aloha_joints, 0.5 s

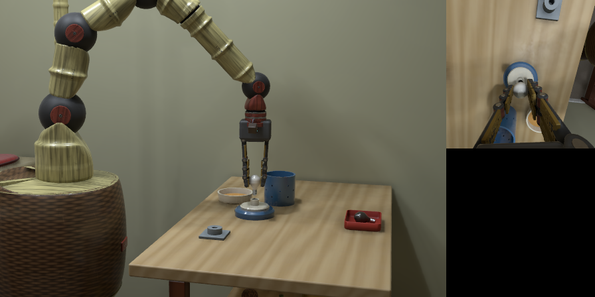R joints -14 11 35 90 0 43 -74, 568 138 990, 0 0 -100, -100 2 0, 33. Torso joints 267. Camera 635 -1709 1404, -9 98 -17, 100 9 0
[-0.251, 0.195, 0.619, 1.565, -0.003, 0.758, -1.299, 0.25, 0.267]

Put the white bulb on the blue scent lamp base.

[-0.252, 0.220, 0.636, 1.560, -0.003, 0.720, -1.296, 0.22, 0.267]
